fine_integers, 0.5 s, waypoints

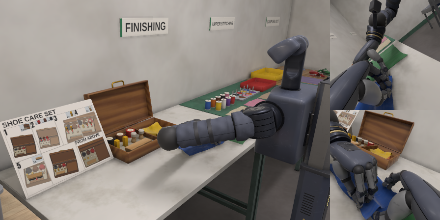R 423 -111 27, 17 45 -88, 92 24 30, 62, tips 16 9 125, 23 86 125, 7 86 125, -10 40 66, -21 39 60. L 389 -65 18, -1 -41 -91, 2 91 -41, 3, tips 15 -38 124, 24 -56 125, 6 -56 125, -10 -40 66, -22 -39 60. Base. Camera -308 1199 680, 61 -72 -33, -76 -65 3
42334,-11093,2677,-17093,-23643,-7243,6233,1574,851,12485,2340,8562,12534,665,8606,12475,-955,4015,6589,-2137,3889,5971,38880,-6495,1809,-373,-30662,6568,286,1514,-3784,12375,2352,-5574,12543,629,-5568,12512,-984,-4007,6600,-2153,-3917,5962,0,0,0

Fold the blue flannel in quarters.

42264,-11083,2328,-17100,-23643,-7243,7040,1387,83,12365,2337,8583,12534,662,8625,12477,-962,4014,6546,-2104,3880,5948,38931,-6481,1638,-371,-30663,6551,0,1544,-4207,12267,2331,-5168,12475,631,-5167,12445,-984,-4007,6300,-2037,-3920,5621,-13,0,-4
